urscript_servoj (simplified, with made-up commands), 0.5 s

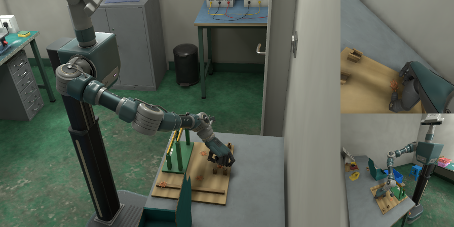R joints 73 5 -118 71 39 -67 97, 583 43 800, -2 -18 -98, 99 -11 0, 29, tips 16 17 107, 16 77 107, 6 43 74, -10 41 66, -21 39 59. Torso joints 783. Base. Camera 956 -1072 1938, -38 72 -58, 91 40 -10
servoj([1.2655, 0.0793, -2.0577, 1.2325, 0.6786, -1.1638, 1.6882])
rq_move(179)
set_thumb([0.016, 0.017, 0.107])
set_index([0.016, 0.077, 0.107])
set_middle([0.006, 0.043, 0.074])
set_ring([-0.010, 0.041, 0.066])
set_little([-0.021, 0.039, 0.059])
set_torso([0.783])
set_base([0.000, 0.000, 0.0000])

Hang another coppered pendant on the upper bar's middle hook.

servoj([1.2475, 0.0755, -2.0604, 1.2158, 0.6639, -1.1515, 1.6954])
rq_move(201)
set_thumb([0.017, 0.023, 0.106])
set_index([0.016, 0.072, 0.107])
set_middle([0.006, 0.044, 0.074])
set_little([-0.021, 0.040, 0.059])
